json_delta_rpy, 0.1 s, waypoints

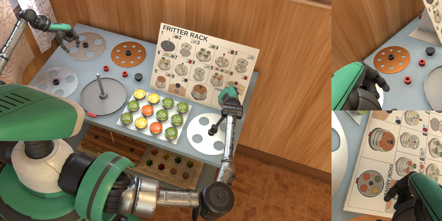R 649 -408 106, 58 -40 -71, 52 85 -5, 21, tips 15 22 124, 15 72 126, 6 43 74, -10 40 66, -21 39 60. L 591 338 154, -17 -37 -92, -91 42 0, 20, tips 15 -22 124, 15 -71 126, 6 -44 75, -10 -40 67, -21 -39 60. Base. Camera -187 -507 1213, 51 25 -83, 43 -90 -1

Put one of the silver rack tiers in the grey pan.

{"right": {"position": {"x": -40.8, "y": 0.7, "z": -32.5}, "rotation": {"roll": 15.4, "pitch": 22.8, "yaw": -6.0}, "thumb": {"thumb_x": 0.0, "thumb_y": -0.3, "thumb_z": 0.0}, "index": {"index_x": -0.4, "index_y": 0.3, "index_z": 0.1}, "middle": {"middle_x": 0.0, "middle_y": 0.0, "middle_z": 0.1}, "ring": {"ring_x": -0.1, "ring_y": 0.1, "ring_z": 0.1}, "little": {"little_x": 0.2, "little_y": 0.0, "little_z": -0.9}}, "left": {"position": {"x": -0.2, "y": 0.2, "z": 0.0}, "rotation": {"roll": 0.1, "pitch": -0.1, "yaw": 0.3}, "thumb": {"thumb_x": 0.2, "thumb_y": 0.2, "thumb_z": 0.1}, "index": {"index_x": -0.2, "index_y": -0.1, "index_z": 0.0}, "middle": {"middle_x": 0.0, "middle_y": 0.0, "middle_z": 0.3}, "ring": {"ring_x": 0.2, "ring_y": -0.2, "ring_z": -0.7}, "little": {"little_x": 0.3, "little_y": 0.0, "little_z": 0.1}}, "base": {"forward": 0.1, "left": 0.1, "turn_left": 0.0}}
